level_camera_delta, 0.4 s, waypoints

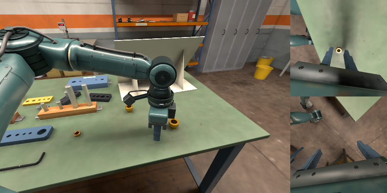R 442 148 169, 0 100 -1, 34 1 94, 110. L 40 318 275, 0 100 0, 16 0 99, 34. Base. Head 14 33. Camera 345, 0 55 84, 100 0 0

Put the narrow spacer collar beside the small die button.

L501512501500500500475 B500500500
